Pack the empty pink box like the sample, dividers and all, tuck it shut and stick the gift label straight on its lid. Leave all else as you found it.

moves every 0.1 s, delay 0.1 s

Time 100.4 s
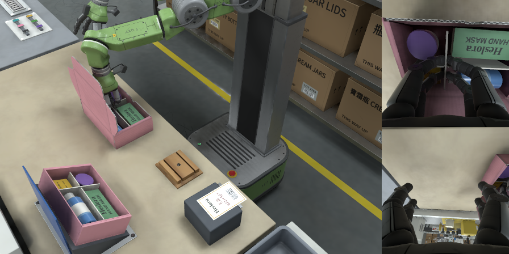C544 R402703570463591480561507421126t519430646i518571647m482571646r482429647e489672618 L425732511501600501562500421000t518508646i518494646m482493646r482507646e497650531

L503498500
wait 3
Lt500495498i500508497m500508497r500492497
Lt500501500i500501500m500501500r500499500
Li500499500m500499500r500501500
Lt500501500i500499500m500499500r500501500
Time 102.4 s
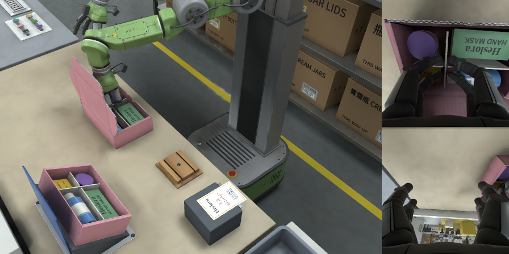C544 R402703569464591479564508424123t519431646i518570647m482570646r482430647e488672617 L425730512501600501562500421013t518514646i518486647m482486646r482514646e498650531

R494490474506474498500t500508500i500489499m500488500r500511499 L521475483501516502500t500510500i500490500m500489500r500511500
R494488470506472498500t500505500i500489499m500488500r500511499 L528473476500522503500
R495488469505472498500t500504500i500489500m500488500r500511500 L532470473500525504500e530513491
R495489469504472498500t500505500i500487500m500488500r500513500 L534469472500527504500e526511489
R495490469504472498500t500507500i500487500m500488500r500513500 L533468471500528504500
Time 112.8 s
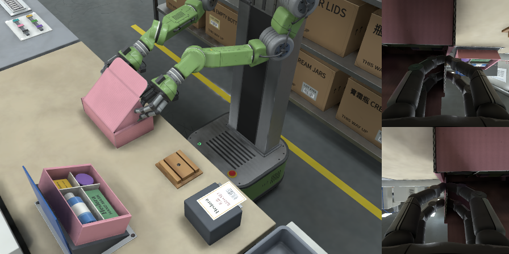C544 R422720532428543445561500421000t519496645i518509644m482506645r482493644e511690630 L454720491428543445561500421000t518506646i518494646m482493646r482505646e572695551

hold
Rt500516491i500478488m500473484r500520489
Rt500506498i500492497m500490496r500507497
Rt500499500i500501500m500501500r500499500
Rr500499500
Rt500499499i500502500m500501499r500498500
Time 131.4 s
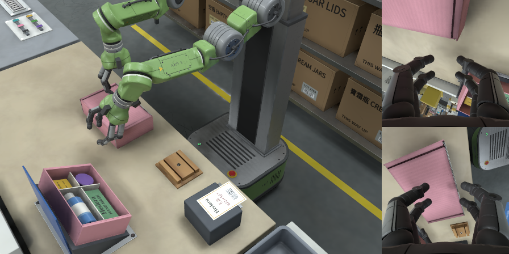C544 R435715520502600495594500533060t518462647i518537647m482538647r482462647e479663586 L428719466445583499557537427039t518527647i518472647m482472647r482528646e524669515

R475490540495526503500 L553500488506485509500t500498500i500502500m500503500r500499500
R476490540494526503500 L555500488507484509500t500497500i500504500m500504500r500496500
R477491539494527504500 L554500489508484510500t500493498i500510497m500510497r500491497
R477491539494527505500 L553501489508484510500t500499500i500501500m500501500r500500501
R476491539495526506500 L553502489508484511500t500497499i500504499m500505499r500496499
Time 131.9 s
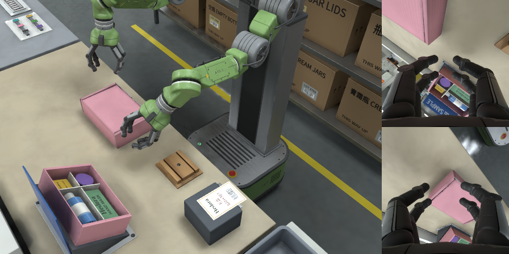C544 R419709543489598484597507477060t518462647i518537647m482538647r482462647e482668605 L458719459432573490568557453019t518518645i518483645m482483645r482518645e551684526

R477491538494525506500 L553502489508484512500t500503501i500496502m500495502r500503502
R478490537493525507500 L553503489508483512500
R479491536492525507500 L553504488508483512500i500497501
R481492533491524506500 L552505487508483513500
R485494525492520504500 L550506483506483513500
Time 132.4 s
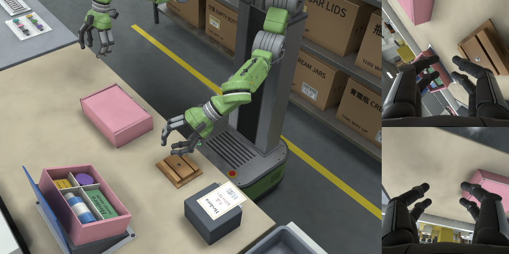C544 R408705561471594481577511438060t518462647i518537647m482538647r482462647e486671613 L483720453423561479564575481024t518520646i518480646m482480646r482520646e563689536

R490496517494514503500 L548507479503484512500
R495498509497508501500 L547506475502486510500
L546505473501488509500
R501499500500500501500 L544504471500489509500
L544504471501489510500
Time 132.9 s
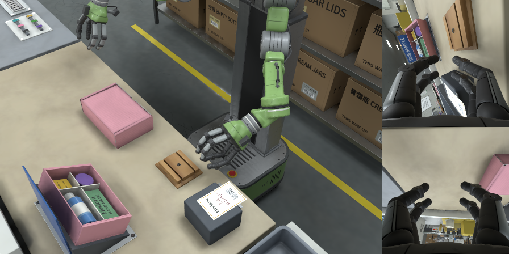C544 R402703569463591480561507421060t518462647i518537647m482538647r482462647e489673617 L509723441420545462548587502025t518521646i518479646m482479647r482520647e568691542

L544504471501489511500
L543504471501489511500
L537503474502490512500
R500500501 L529502480503492511500
L517501489502495507500
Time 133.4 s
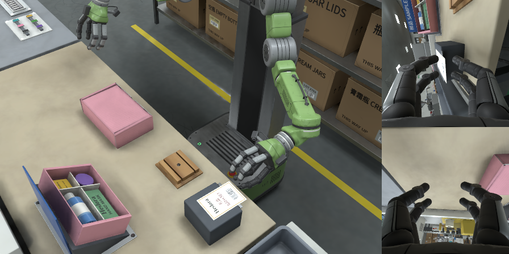C544 R403703569462590480561508421060t518462647i518537647m482538647r482462647e489673617 L533725424420528446525596513025t518521646i518479646m482479647r482520647e573692531

hold
hold
hold
hold
hold
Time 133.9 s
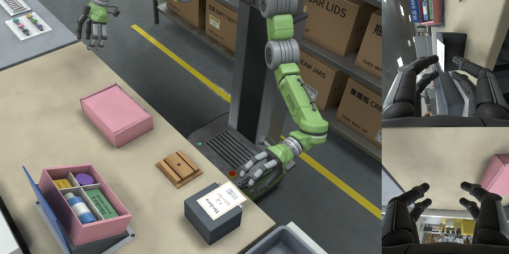C544 R402703569462590480561508421060t518462647i518537647m482538647r482462647e489673617 L536725422421526444521597515025t518521646i518479646m482479647r482520647e573692531

R500500500 L500499501
R500501500
hold
L500499501
hold
hold
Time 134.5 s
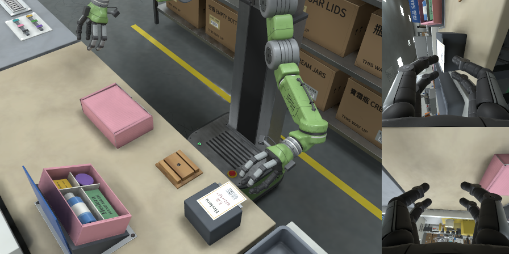C544 R402703569462590480561508421060t518462647i518537647m482538647r482462647e489673617 L536725422421526444521597515025t518521646i518479646m482479647r482520647e573692531

L491502495t500497500i500503500m500503500r500498500
L482504488501500500500i500505499m500505499r500495499
L479503486t500499500i500502500m500502500r500498500
L482501488t500499500i500503499m500503499r500497499
L490500494t500496499i500506498m500506498r500494498
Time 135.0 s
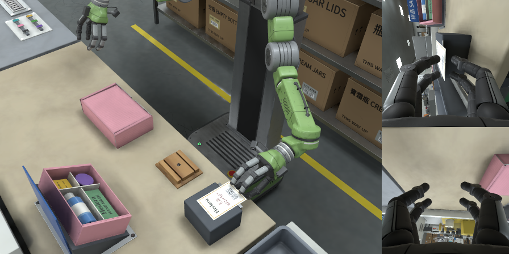C544 R402703569462590480561508421060t518462647i518537647m482538647r482462647e489673617 L528726416421526445521597516020t518518646i518483646m482482646r482518646e572691525

Lt500499500i500501500m500502500r500498500
Lt500501501i500498501m500498501r500502501
Lt500499501i500499502m500499502r500501502
L500499501t500496501i500503501m500503501r500497501
Lt500495500m500505500
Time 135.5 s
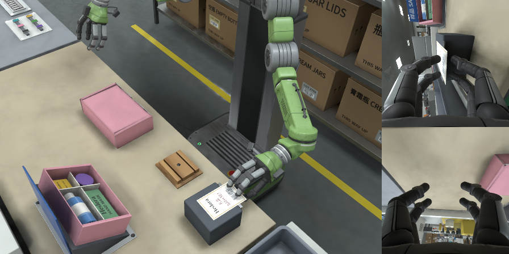C544 R402703569462590480561508421060t518462647i518537647m482538647r482462647e489673617 L527726416421526444521596516015t518515647i518484647m482484647r482515647e571691525

Lt500494500i500505500m500506500r500494500
Lt500494500i500505500m500506500r500494500
Lt500495500i500505500m500505500r500494500
Lt500494500i500506500m500506500r500494500
Li500506500m500501500
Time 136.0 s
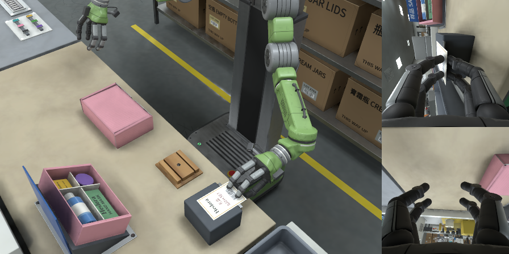C544 R402703569462590480561508421060t518462647i518537647m482538647r482462647e489673617 L527726415421526444521596516001t518508647i518491647m482491647r482508647e571691525

Lt500498499i500504498m500505498r500496498
Lt500496497i500507496m500508496r500494496
hold
Li500506497
hold
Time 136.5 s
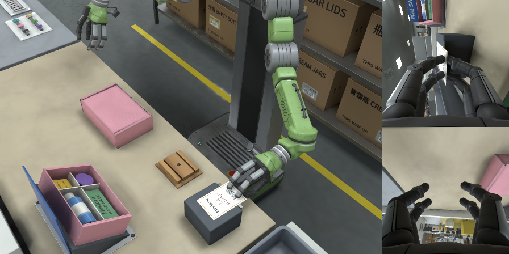C544 R402703569462590480561508421060t518462647i518537647m482538647r482462647e489673617 L527726415421526444521597516000t518506646i518492646m482492647r482506646e571691525

R500499499500499499500t500503500i500497500m500497500r500503500 L501497502
R500500487500495496500t500509500i500491500m500491500r500509500 L504489504
R499500473501491492500t500512500i500488500m500488500r500512500 L508479506
R498500461501486489500t500512500i500488500m500488500r500512500 L509473507i500504498
R497500452501482488500t500507498i500489497m500490497r500511497 L506470506r500495498
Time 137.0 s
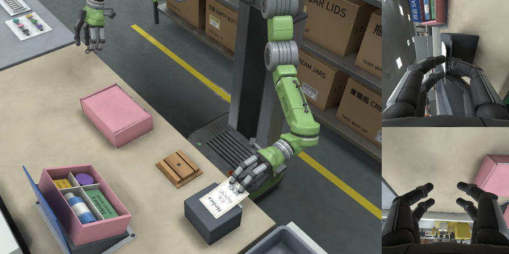C544 R402704560472593478569503427041t518472647i518529647m482529647r482471647e484671614 L529721417421526444521596516000t518506646i518493646m482493646r482506646e571691527

R499501448499481486500t500502500i500498500m500498500r500502500 L498473508500500499500
R503502448498481484500t500504499i500494499m500494499r500506499 L491477511502500498500
R508502449496483485500t500511497i500485496m500485496r500515496 L479477519504500496500
R512502450495486488500t500502500i500497500m500497500r500503500 L469476526505499493500
R514503451495489490500t500496501i500505501m500505501r500496501 L464475531505499492500
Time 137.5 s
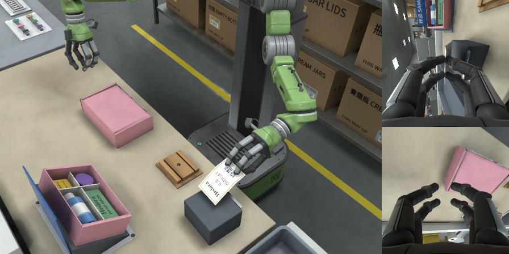C544 R404705532507596472587480454016t518483644i518514644m482515644r482485644e464656596 L523708423423533445526594520000t518506646i518493646m482493646r482506646e570690534

R514503452496491492500 L462474532506499493500
R512502458497494495500r500495501 L461475532506499493500
R509502468498496497500m500502501 L461476531506499493500
R505501483 L461476532506499493500
L460477532505500494500
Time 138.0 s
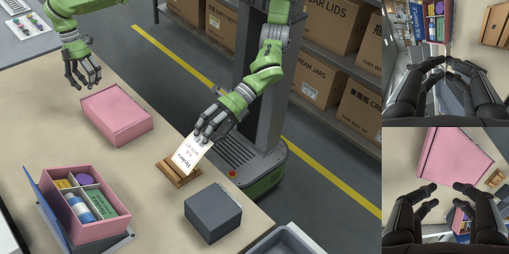C544 R411707509522593470589468467030t518477646i518522646m482523647r482478646e455645580 L500694442432551448540586532000t518506646i518493646m482493646r482506646e567684545

L460480534504500496500
L459484535503500497500
L459491536
L460498537500500500500
L462506539499500501500
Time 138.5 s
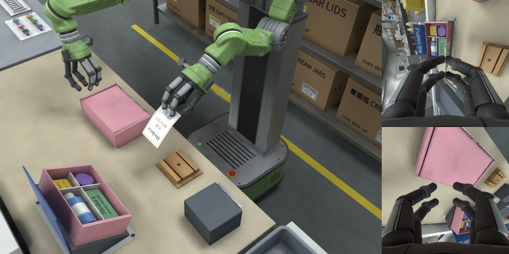C544 R411707510521593469589468467030t518477646i518523646m482523647r482478646e455645580 L480687458435557449544582536000t518506646i518493646m482493646r482506646e566682545

Re499498499 L464510540499500502500e501508505
Re500503501 L465513540499501503500
L466515540498501503500
R501499501 L466517541498500502500
L467519541498500502500
